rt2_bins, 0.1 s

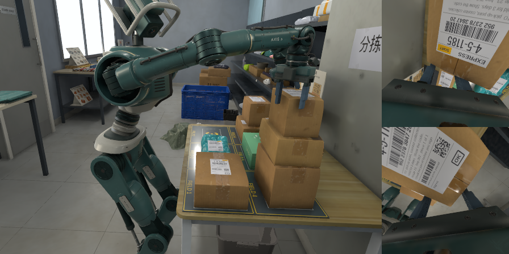R 600 -140 1113, -2 -3 -100, 78 -62 0, 74. L 644 47 1105, 37 8 -93, -92 -12 -37, 44. Base. Camera 405 -990 1307, -15 93 -34, 99 17 3

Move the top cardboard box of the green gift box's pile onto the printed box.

0 125 124 127 128 128 128 87 128 132 128 128 128 128 153 128 128 128
